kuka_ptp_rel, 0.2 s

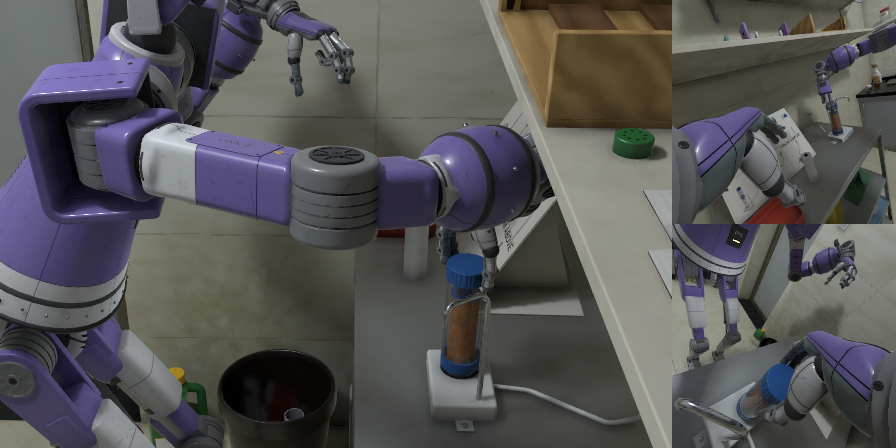R joints 118 38 -101 74 132 -82 -89, 508 -139 202, 0 -2 -100, -50 87 -1, 67, tips 15 6 124, 24 88 126, 7 88 126, -10 42 60. L joints 12 38 61 130 107 -95 -11, 305 321 294, 19 -46 -87, -80 44 -41, 81, tips 15 1 124, 24 -95 126, 6 -95 125, -10 -41 66. Torso joints 449. Base. Camera 314 -1234 890, 1 87 -49, 100 -1 0

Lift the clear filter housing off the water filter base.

R: PTP_REL {A1 2.86, A2 7.54, A3 -3.21, A4 12.12, A5 -4.02, A6 16.76, A7 21.76}
R: GRIP(68.0)
R: SET_ring({ring_x 0.0, ring_y -0.7, ring_z 3.1})
L: PTP_REL {A1 0.00, A2 -0.02, A3 0.00, A4 -0.07, A5 -0.01, A6 -0.03, A7 -0.07}
L: GRIP(81.4)
